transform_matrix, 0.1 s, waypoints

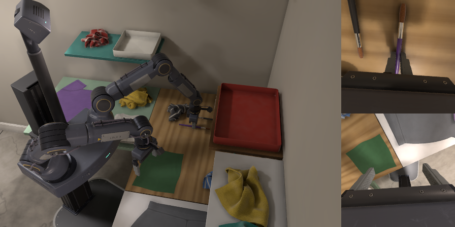R 444 41 1064, 0 0 -100, 0 -100 0, 110. L 370 589 763, 0 0 -100, 35 -94 0, 10. Base. Camera 998 -572 2154, -41 59 -70, 84 55 -2
right matrix: 1.000 -0.001 -0.001 0.444 -0.001 -1.000 -0.002 0.041 -0.001 0.002 -1.000 1.064; gripper: 0.110
left matrix: 0.935 0.354 -0.001 0.370 0.354 -0.935 0.000 0.589 -0.001 0.000 -1.000 0.763; gripper: 0.010
base: 0.000 0.000 0.000

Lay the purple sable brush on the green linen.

right matrix: 1.000 -0.001 0.000 0.444 -0.001 -1.000 -0.001 0.041 0.000 0.001 -1.000 1.063
left matrix: 0.935 0.354 -0.005 0.370 0.354 -0.935 0.005 0.584 -0.003 -0.006 -1.000 0.777; gripper: 0.008
